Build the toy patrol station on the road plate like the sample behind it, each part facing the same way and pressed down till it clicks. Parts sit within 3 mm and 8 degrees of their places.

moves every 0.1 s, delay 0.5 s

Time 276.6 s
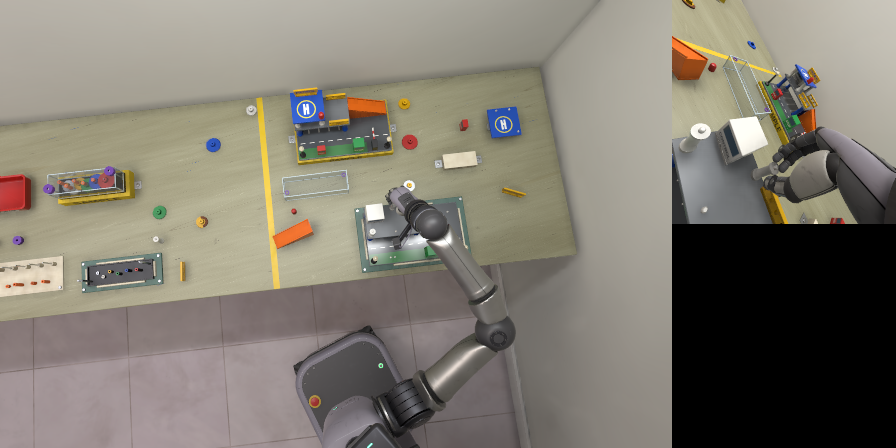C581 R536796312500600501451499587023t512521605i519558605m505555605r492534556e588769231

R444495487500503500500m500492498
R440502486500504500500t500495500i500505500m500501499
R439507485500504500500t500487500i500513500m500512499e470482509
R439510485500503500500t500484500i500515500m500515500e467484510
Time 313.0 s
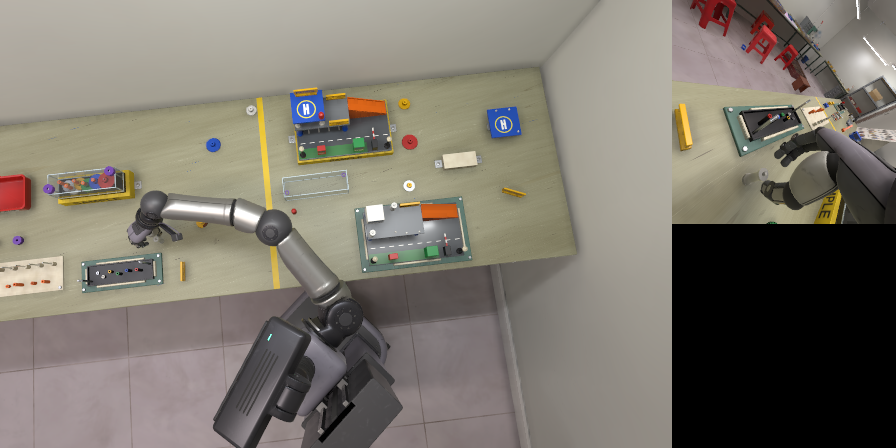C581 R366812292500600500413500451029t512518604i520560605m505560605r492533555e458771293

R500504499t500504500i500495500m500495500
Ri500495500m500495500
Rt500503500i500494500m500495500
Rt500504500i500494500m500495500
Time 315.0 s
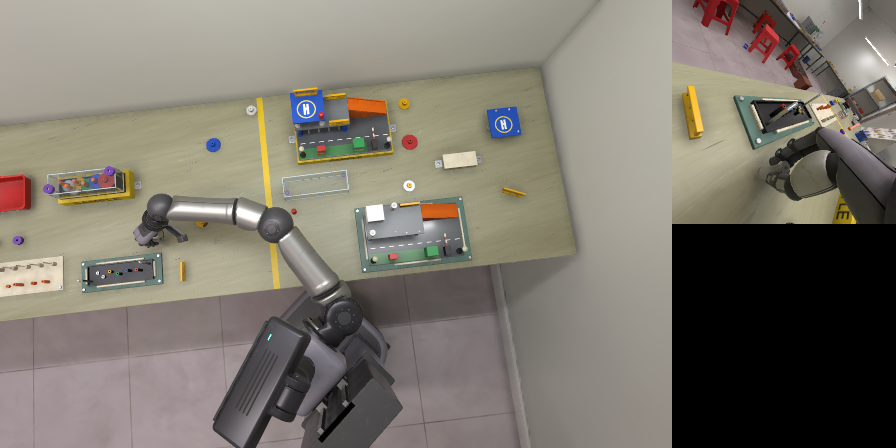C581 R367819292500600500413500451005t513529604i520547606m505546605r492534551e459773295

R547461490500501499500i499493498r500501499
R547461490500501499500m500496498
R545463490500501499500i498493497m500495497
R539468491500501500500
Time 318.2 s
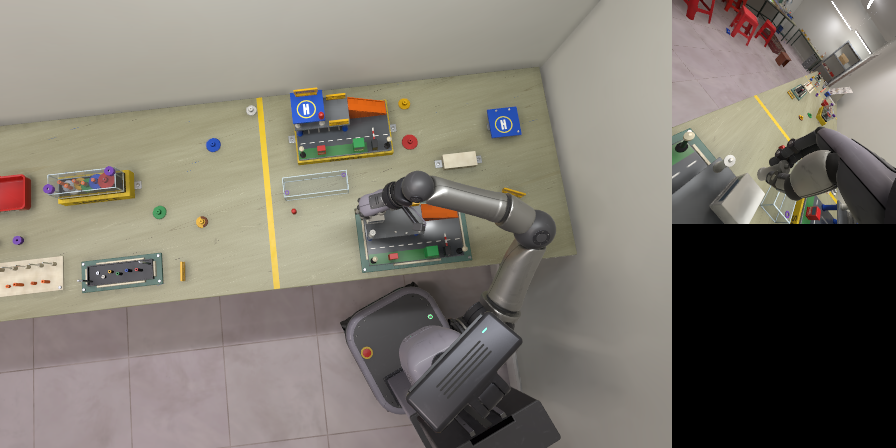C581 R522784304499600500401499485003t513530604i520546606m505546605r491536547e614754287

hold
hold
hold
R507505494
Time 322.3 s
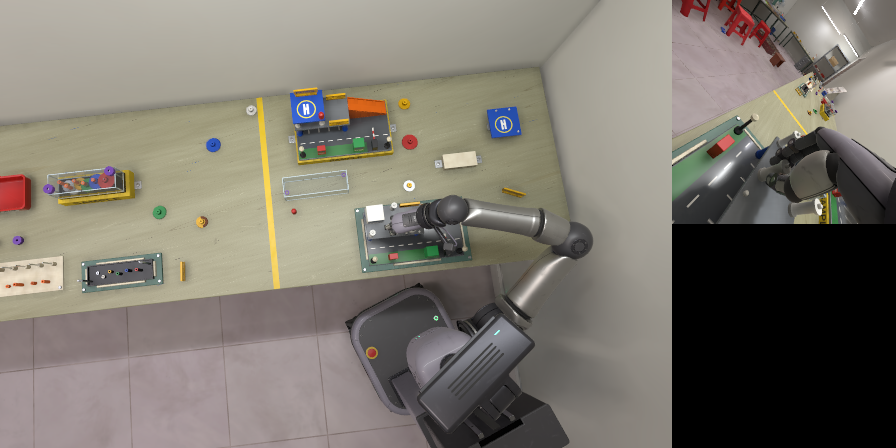C581 R538802296492600501401492488009t512527604i520549606m504548605r491536547e635764283

R499492499500500496500r500499504
R499485500499500492500
R499481500500500493500
R499481500500500496500
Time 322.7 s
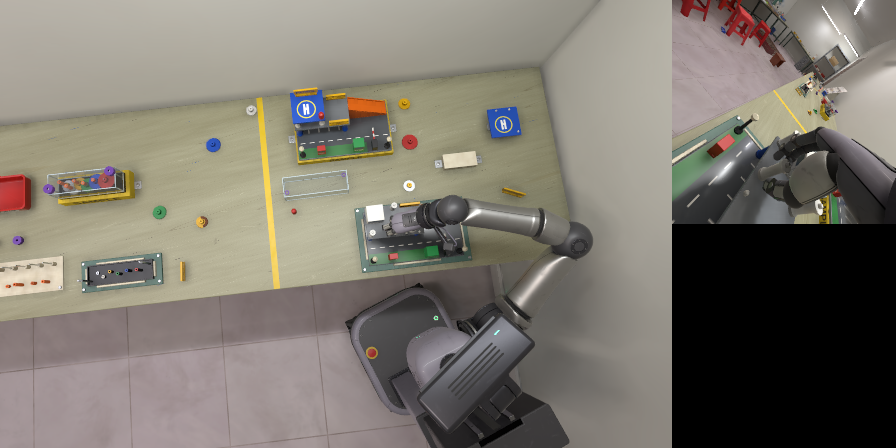C581 R538802296492600501401493488023t512522604i520558605m505557605r491535551e635764283

R500487500
hold
hold
Rt500503500i500496500m500496500
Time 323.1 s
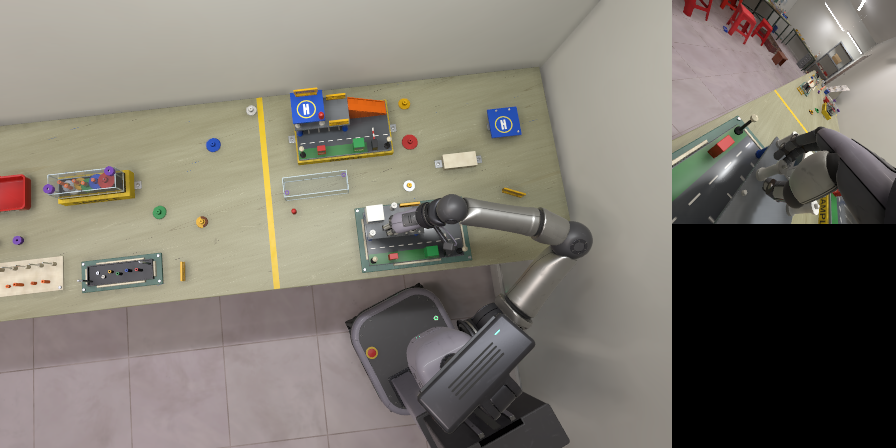C581 R538800296496600500401497488024t512521604i520558605m505557605r492534555e634762283

Rm500495500
Rt500504500i500495500
Ri500495500m500495500
Rt500503500i500495500m500495500
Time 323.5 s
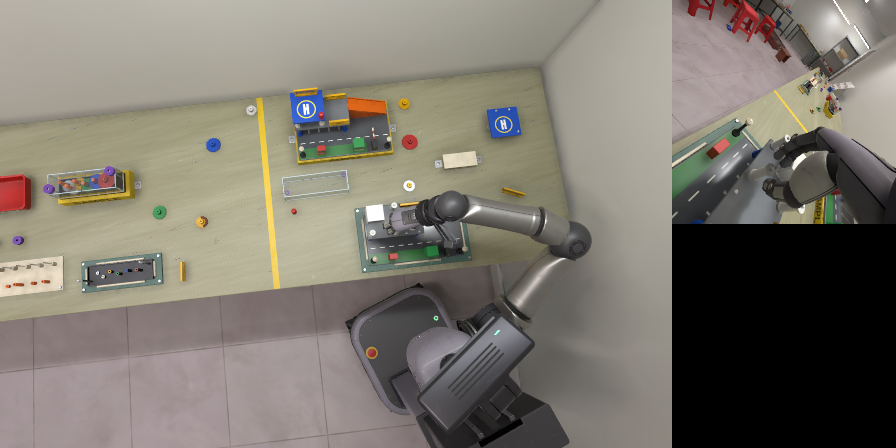C581 R538795296500600500401500488024t512521604i520558605m505557605r492534555e632760283

Rt500503500i500495500m500495500
Ri500496500m500497500
Rt500503500
Rt500503500
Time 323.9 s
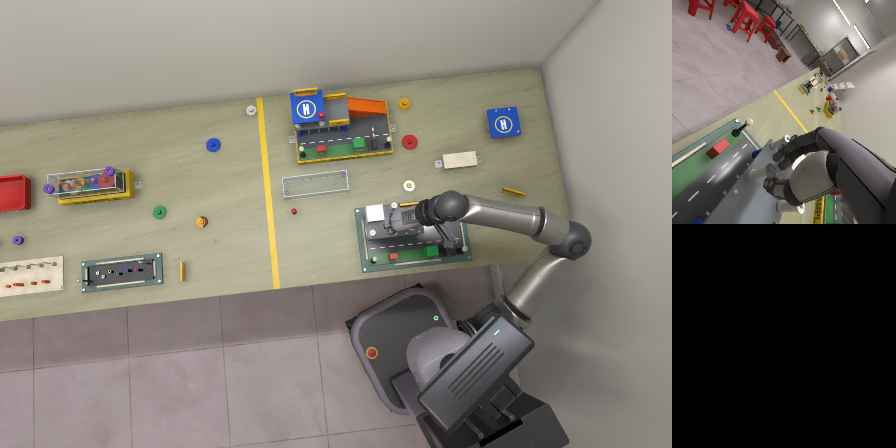C581 R538795296500600500401500488017t512524604i520554605m505553605r492534555e632760283

Rt500502500
Rt501503499i499498499m500498499
Rt500502500i499500500m499500500
Ri500499500m500499500
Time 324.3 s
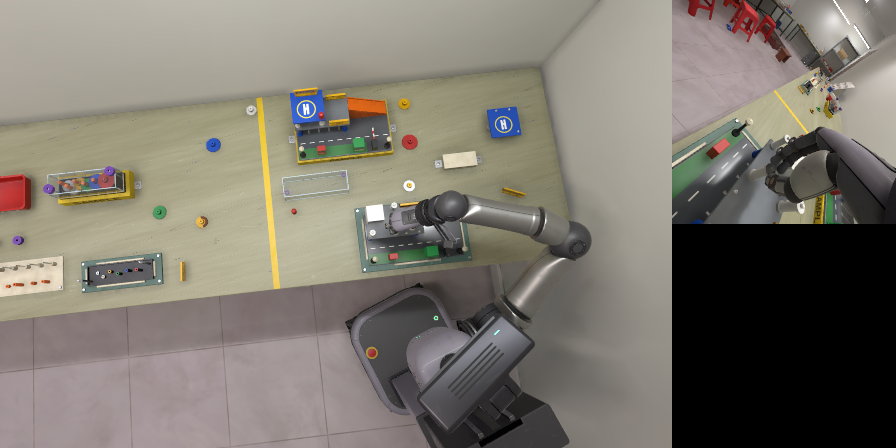C581 R538795296500600500401500488007t512528604i520548605m505548605r492534555e632760283

R500501499t500505499i500497499m500497499r500500498
R500502499t501509497i499495498m500495498
R499503500t500499500i500501500m500501500r500500501
R499504500t500496501m500503501
R499505500
R500507500t500498501i501503501e501506503
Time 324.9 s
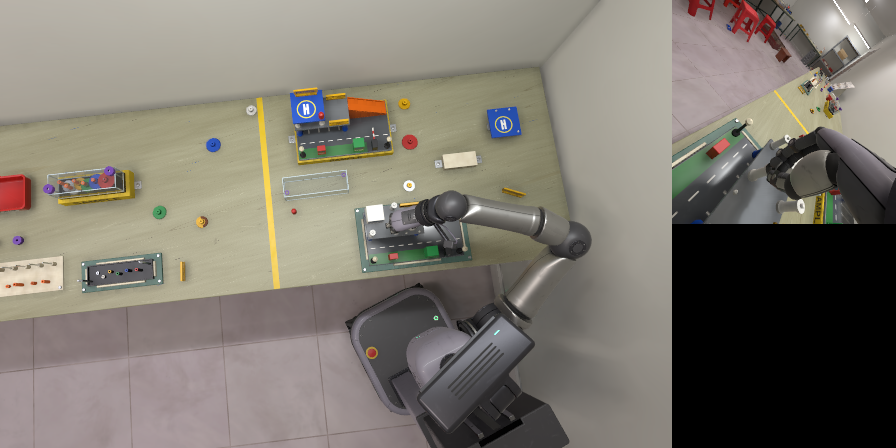C581 R538795296500600500401500488003t513531604i519547605m505547605r492534555e632760283

R500509500
R500512501i501504502m500502501
R500513501i501505502
R500514502i501506503m500503502
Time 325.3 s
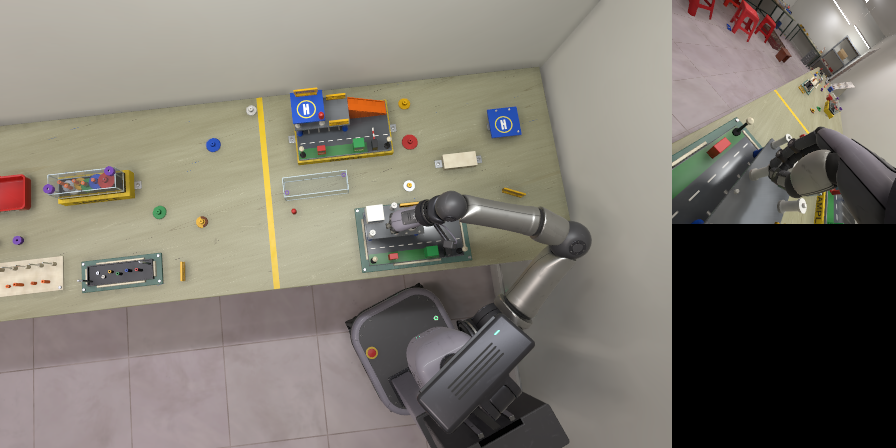C581 R538796296500600500401500488000t513533603i519545604m505546605r492534555e632760283

Ri501508503m500504502
Ri502508503
Ri502509503m501504502
Ri502510503m501505502
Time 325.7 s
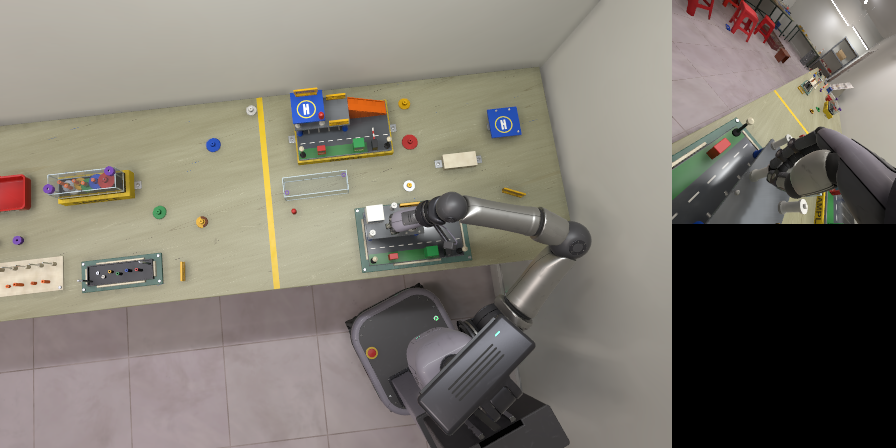C581 R538796296498600501401499488000t513531604i519543604m505545604r492534556e633761283

hold
R500513502i502511503m500505502
R499508501m500505503
R499504500t500495500i502517503m500510503
R498502500t500491500i502523502m500516502
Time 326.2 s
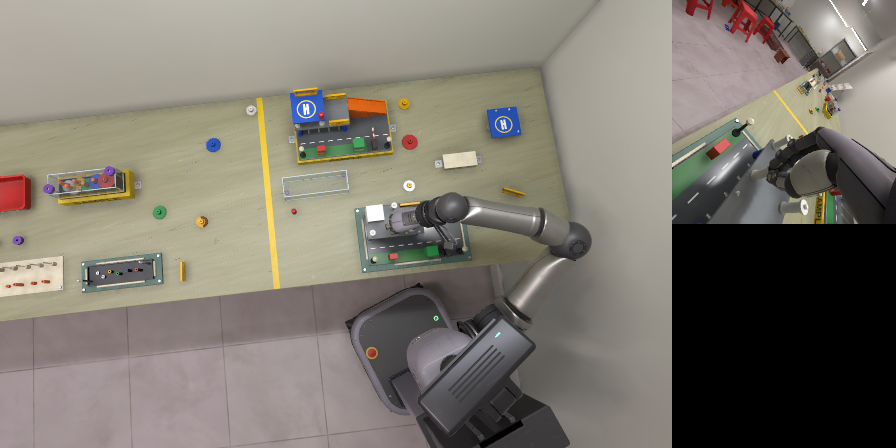C581 R538796296498600501401498488001t513531604i519544604m505546604r492534556e633761283

R498501499i501524502m500517502
R497501499i500515500m500515501
R499497500i499496499m500503500
R502488502500501500500i499490499m500495499
R507481507500504500500i500490499m500493499
R518484518500510500500
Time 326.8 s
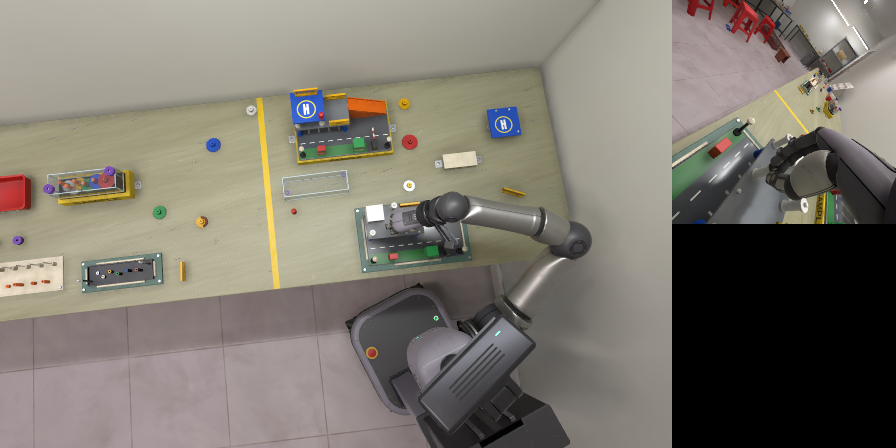C581 R538796296499600500401499488018t513526604i521560606m505553605r492534556e632761283

R528492529500516500500
R531500531500517500500m500499500
R526503527500514499500
R515503516500508499500
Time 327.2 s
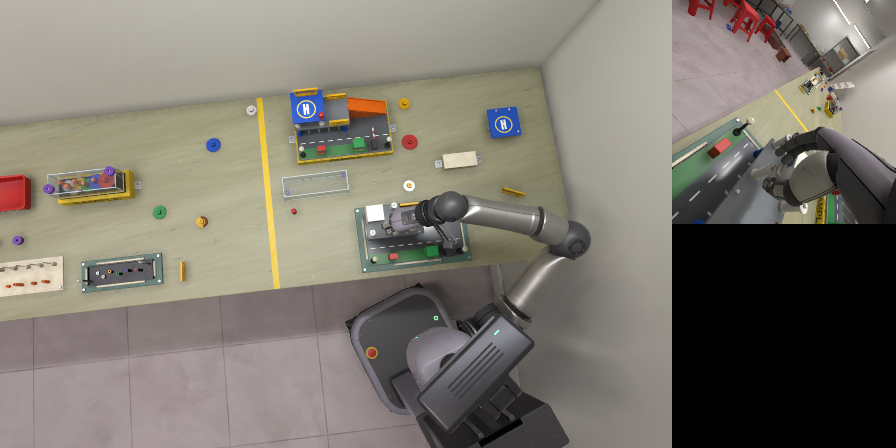C581 R538795296500600500401500488027t513523604i520562606m505562606r492534556e632760283

R506501507
hold
hold
hold
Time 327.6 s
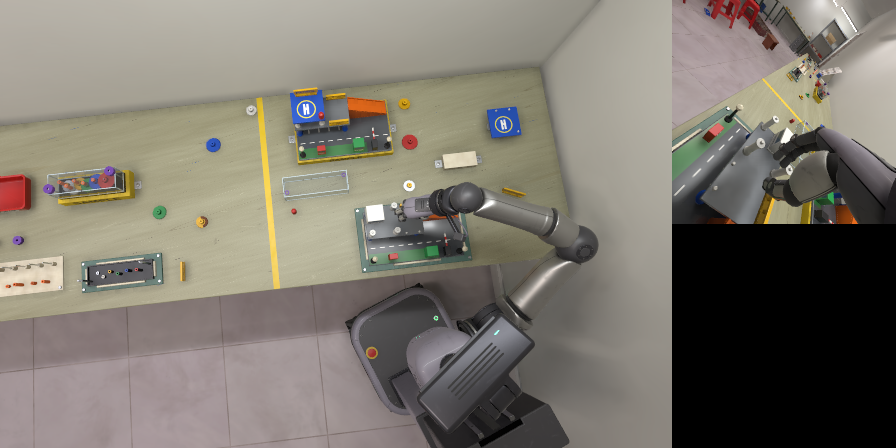C581 R548792306500600500400500506022t513522604i520557605m505557605r492534556e639763280

Rt500498501i500503501
Rt500486502i500517501m500509501r500500504
Rt498466498i499535496m500523500r499507523
Rt500455488i498541489m499543491r497540541
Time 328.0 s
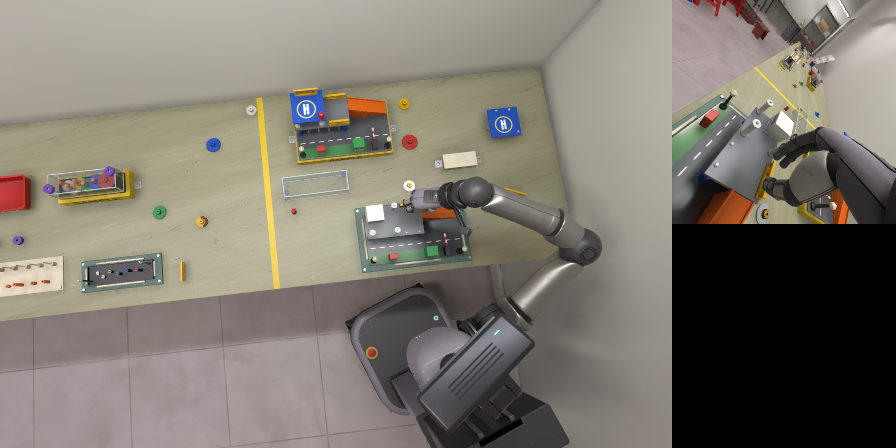C581 R551792309500600500401500511022t513522604i520557605m505557605r492534556e640764279

Rt500460484i497535486m498540488r499564532
Ri498522487m498531486r499565511
Rt500489491i499511492r499541494
Rm500507495r500517493
Rr500510494
R504501504500503500500t500506505i500491507m500491507r500498503
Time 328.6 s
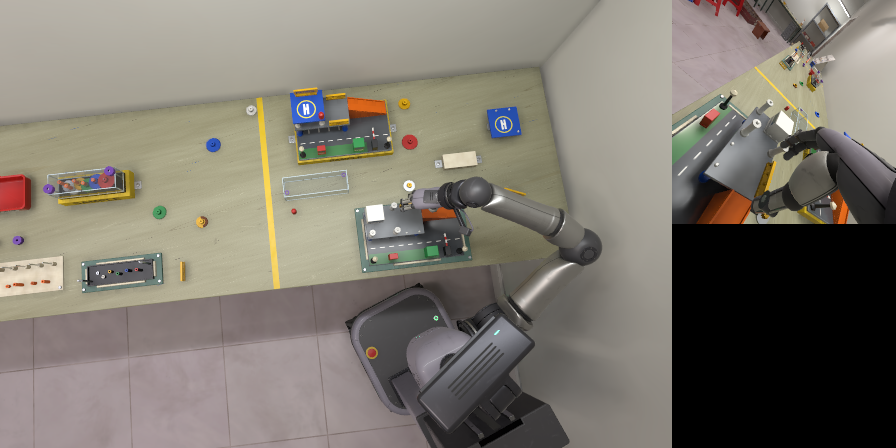C581 R551792309500600500401500511077t512493604i520588603m505579605r491540580e640764279

R512503512500507500500t500512509i500488509m500489509r500497503
R523505524500513500500t500506506i500499501m500500499
R533507534501518500500t500499499i500499501m500498501r500497502
R540509541501522500500t500502501i500497502m500496502r500495503e518522494
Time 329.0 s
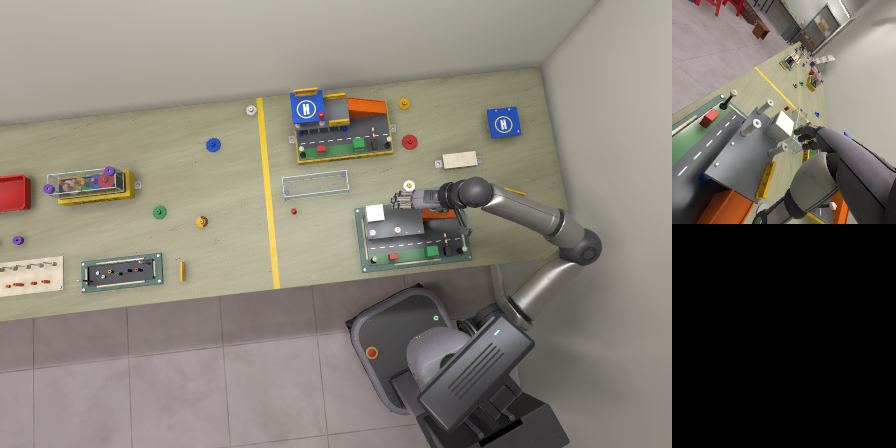C581 R551792309500600500401500511080t512469589i518610590m503610591r490606591e640764279

R543510544500524500500t500500499i500495503m500496503r500495503
R545511545500524500500t500503501i500496503m500496503
R545511546500524499500t500502501
R545511546500524499500i500499501r500500501
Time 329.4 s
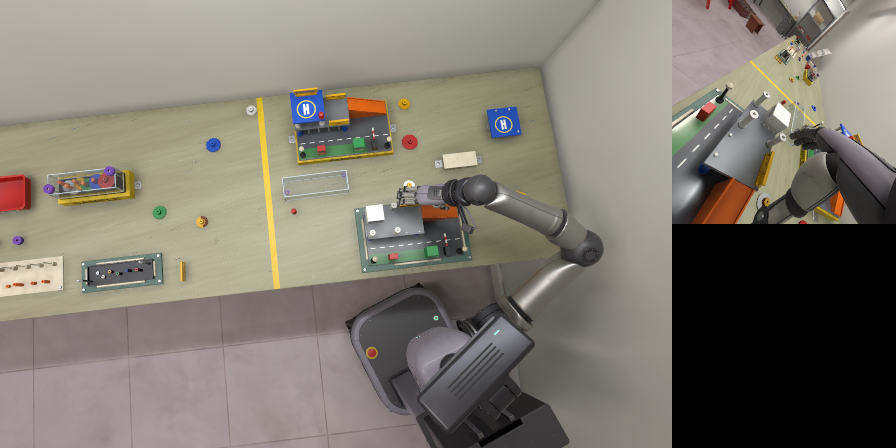C581 R555793313500600500402500519080t512477596i518601597m504602598r490604593e642766279

R544510546500524499500
R544510545501524500500t500501501
R544510545501524499500i500498501m500499501
R544510545501524499500t500503502i500496502m500498501
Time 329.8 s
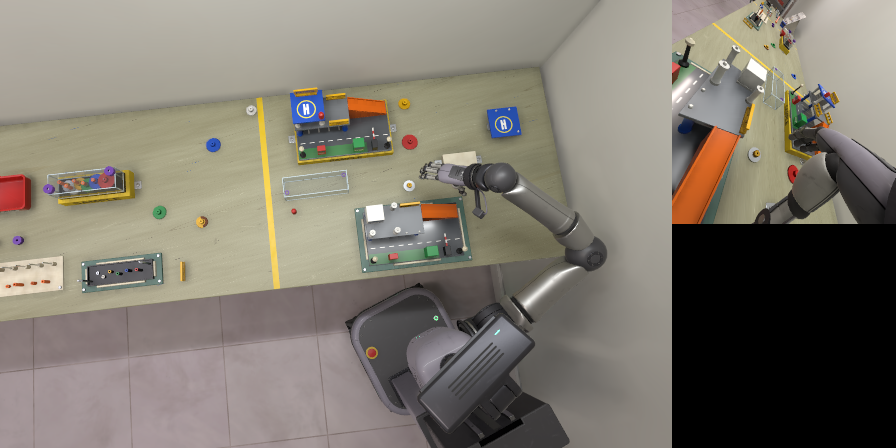C581 R572797330500600500413500549080t512477596i518599598m504600599r490599596e649775276

R544510545500524499500t500501501i500501500m499500500
R544511545500524500500i500501499m500501499
R545511546501524500500i500502499
R544511545501524499500e484495514
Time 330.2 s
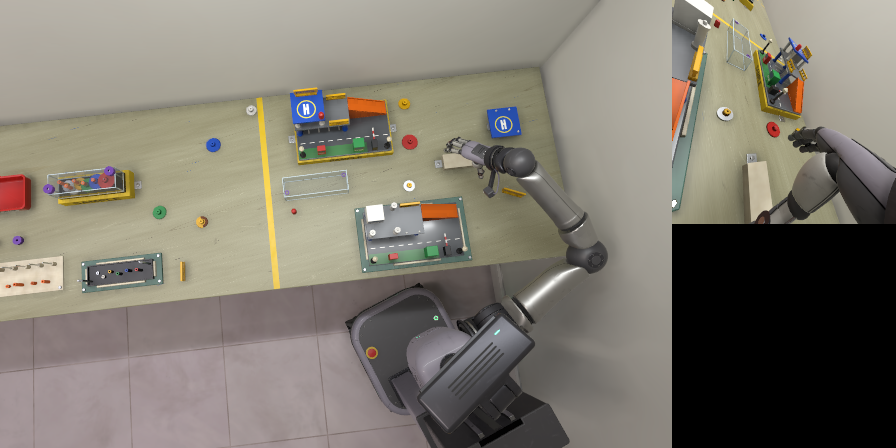C581 R586801345500600499428500570080t512479597i518598599m504599600r490599597e650777275

R543512545501524499500e480496517
R537514539501521499500
R529515531501517500500
R518515520501511500500
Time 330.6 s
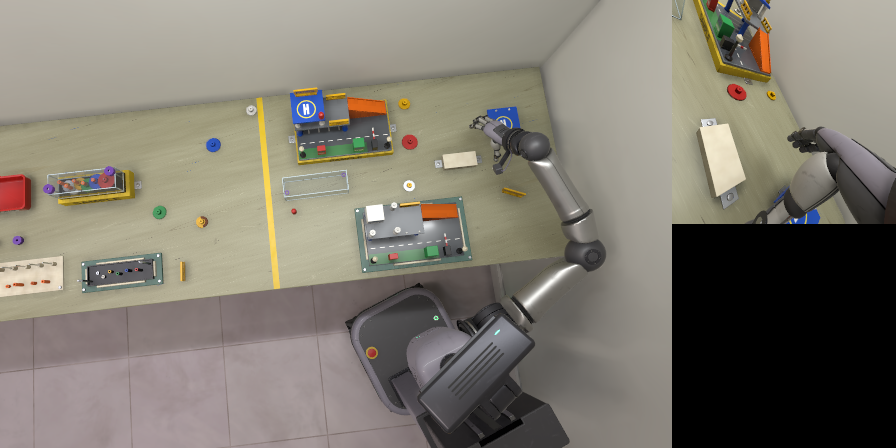C581 R605805363500600499455501590080t512481599i518598599m503598600r490599597e648775278

R509513510
R502510503
hold
hold
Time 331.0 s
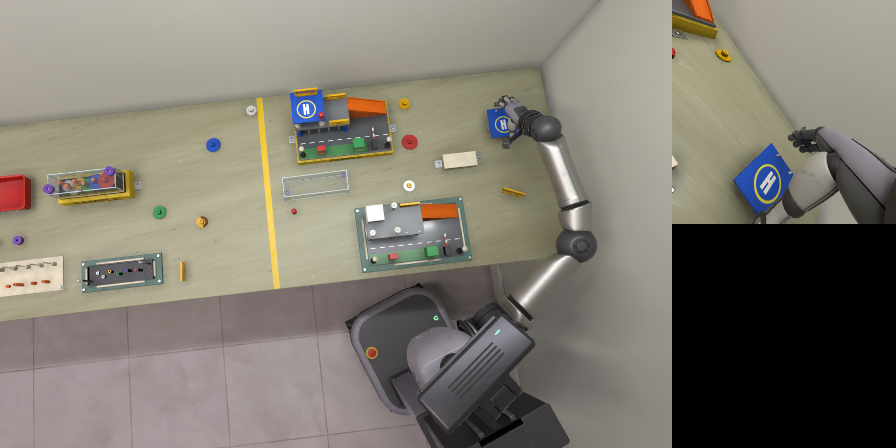C581 R620810378500600499482501598080t512481599i518598599m503599600r490599597e641774284

hold
hold
hold
R500504499
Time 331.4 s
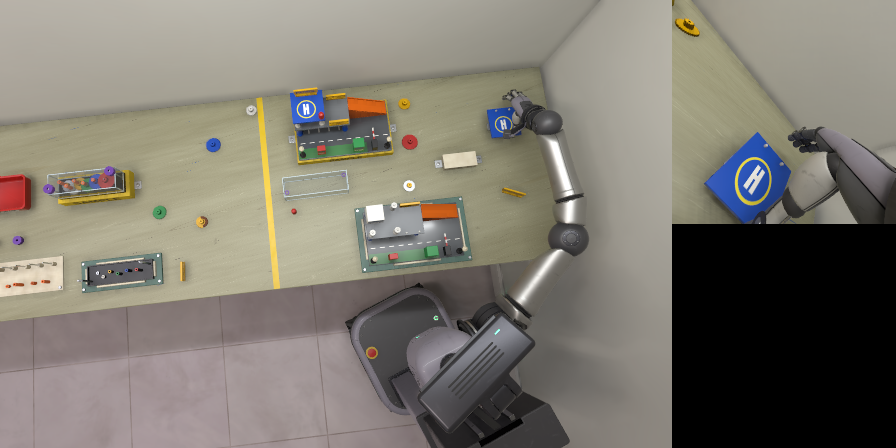C581 R624815382500600500489500599080t512481599i518598599m503599600r490599597e639775286

R500511498
R500518498
R500521498
R500520499
R500516499
R499509499
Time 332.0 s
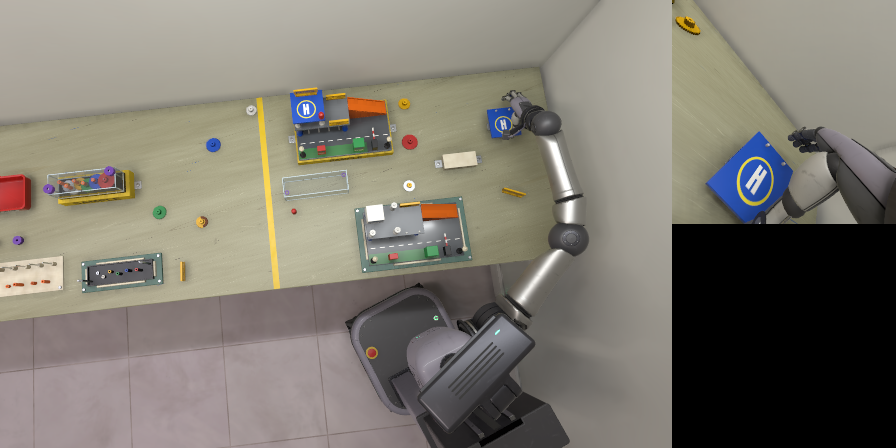C581 R624816382500600500489500599080t512481599i518598599m503599600r490599597e639775285

hold
hold
Rt500504502i500495503m500497503r500495503
Rt500505503i500494503m500496503r500494503
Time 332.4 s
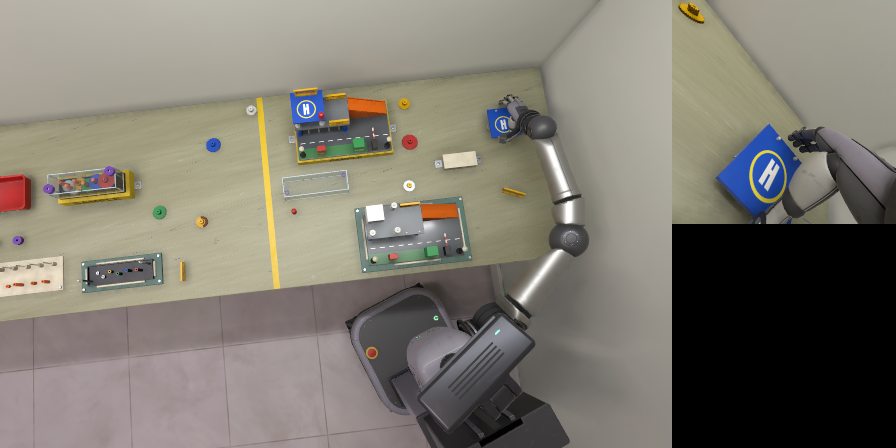C581 R624823382500600500489500599080t512481599i518598599m503599600r490599597e640777285

Ri500494503m500495503r500494503
Rt500503502i500495503m500494503r500494503
Rt501502500i500501500m500495503
Rm500495502r500496502
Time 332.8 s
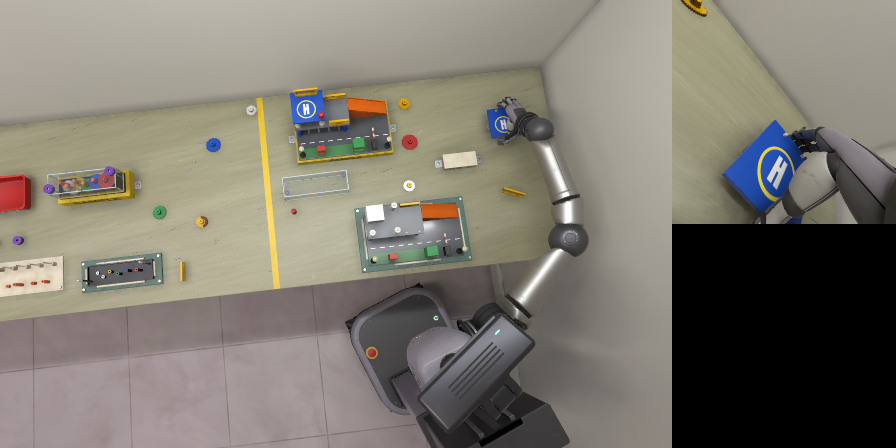C581 R624825382500600500489500599080t512481599i518598599m503599600r490599597e641778285

Rm500495501r500495501
Rm500495500r500495500
Rt500499500m500495500
Rm500495500r499496500
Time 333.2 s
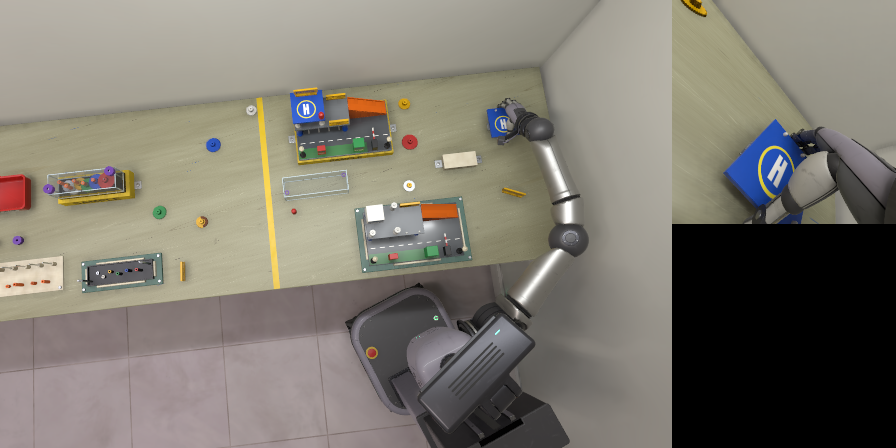C581 R624825382500600500489500599080t512484601i518593602m504594603r490593601e641778285

Rm500495500r499495500
Rm500495500
Rm500495500r500501500
Rm500495500
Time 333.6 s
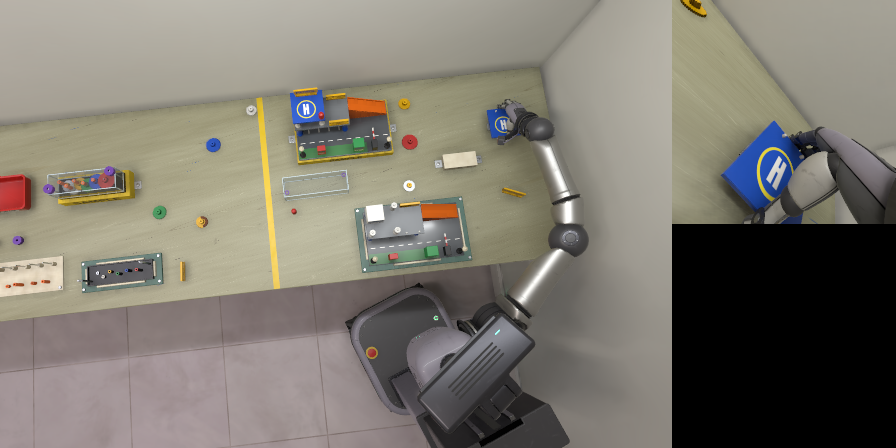C581 R624825382500600500489500599080t513485601i518594602m504587605r490586602e640778285

Rt499503501i500499500m500499500r500499500
Rt499507503i500493503r500499500
Rt499509503m500499500
Rr500499500
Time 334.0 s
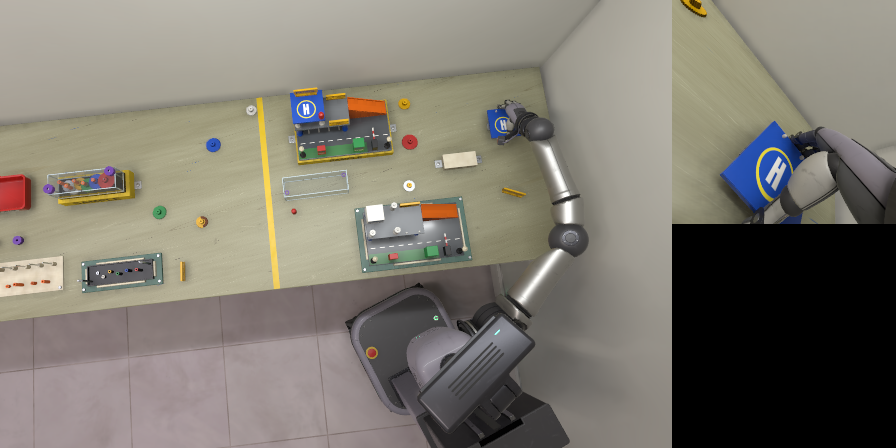C581 R624825382500600500489500599080t513483600i517594602m504581605r489583602e641778285

Rt500508502m500498500
R500500500500500499500t500505501m500497500
hold
hold
R499499499
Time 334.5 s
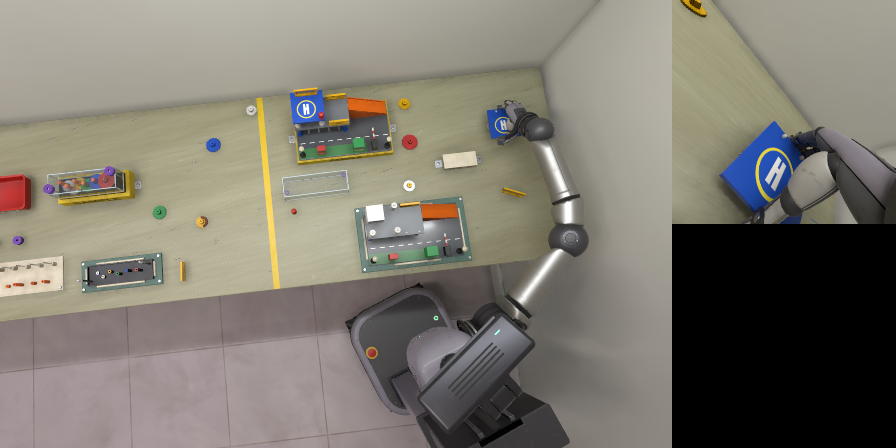C581 R624825382500600500489500599080t513483601i517592603m504580605r489583602e641778285

R499497499
R499494499
R499490499t498504501r500497501
R496485496
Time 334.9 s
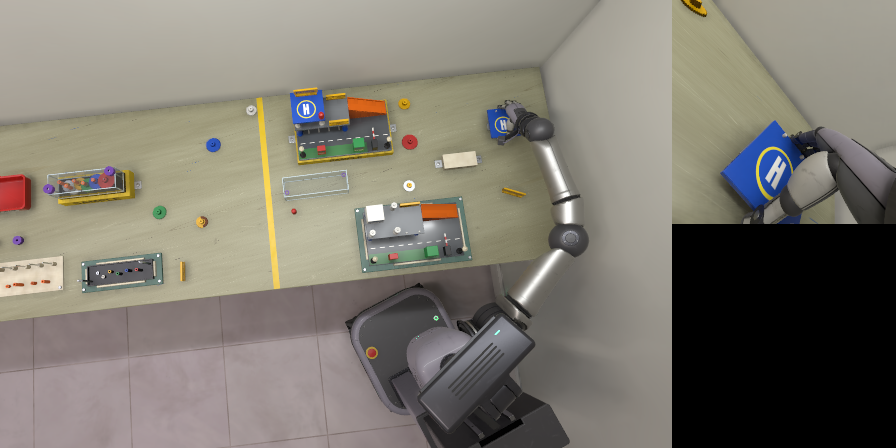C581 R624825382500600500489500599080t514486601i517593603m504580605r489584602e640778285

R491482492
R482479485
R474478478
R467478472e513498488
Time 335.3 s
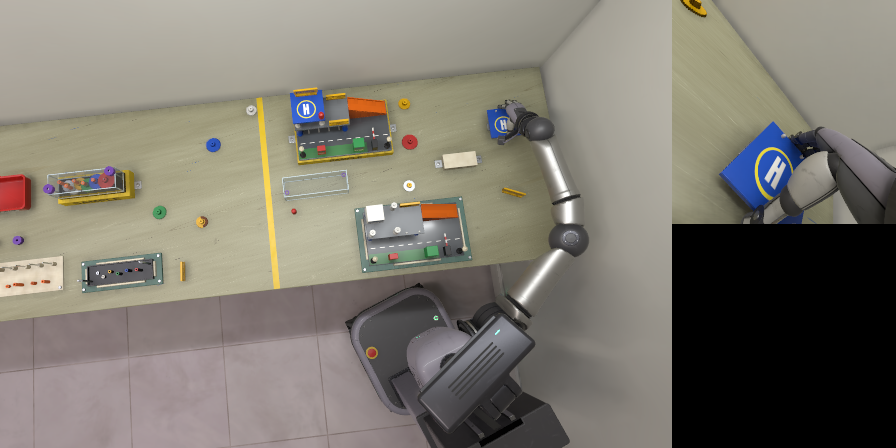C581 R624824382501600500489500599080t514486601i518592603m504580605r489584602e640777285

R464480469e512499489
R462482468
R461484467
R461485467
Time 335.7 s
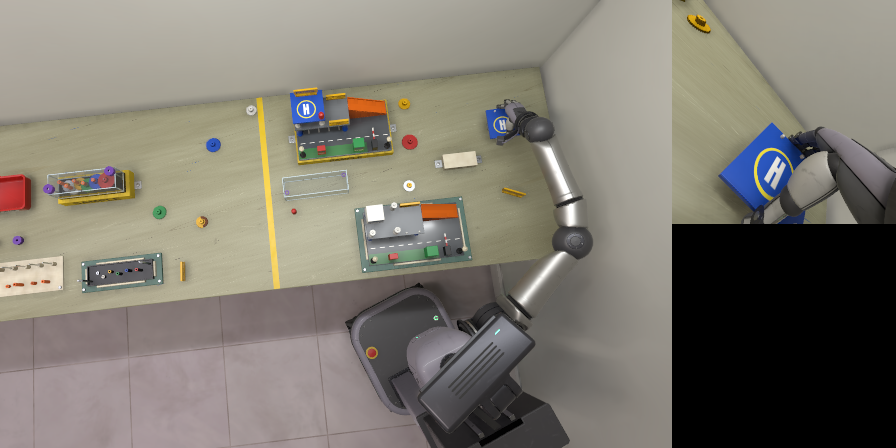C581 R620818379501600500489500599080t514486601i518592603m503580605r489583602e642775284

R461486467
R461486467
R460486467
R461486467
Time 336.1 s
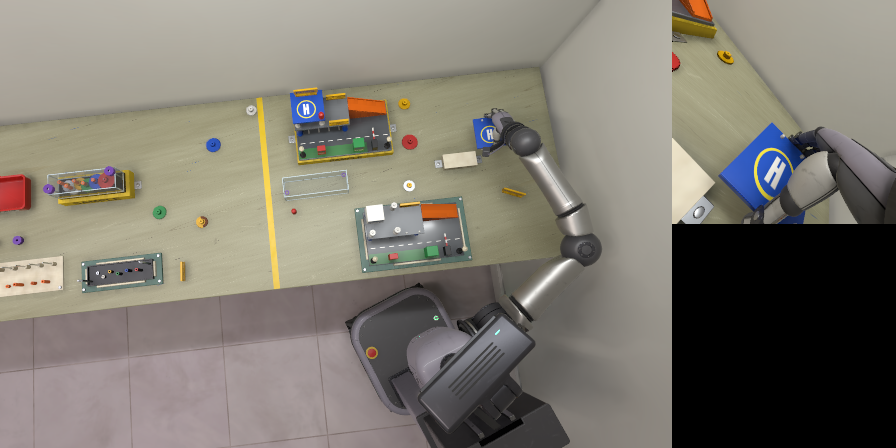C581 R607811368501600500489500599080t514486601i518592603m503580605r489583602e646774279

R461486467
R461486467e490485501
R461486466e487484502
R460487466e485482502
